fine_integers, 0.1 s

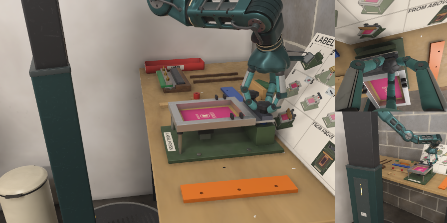R 385 -408 117, 0 0 -100, -83 -56 0, 32, tips 0 -26 152, 19 11 152, -21 12 152. Base. Camera -85 -1005 412, 30 87 -39, 94 -34 -4
38531,-40840,11698,-27712,14758,53,3181,0,-2572,15221,1930,1114,15168,-2131,1230,15195,0,0,0

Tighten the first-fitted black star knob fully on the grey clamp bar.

38509,-40768,11783,-24366,19837,-4,1689,0,-165,14065,-774,-451,13402,656,-462,13446,5,0,-3
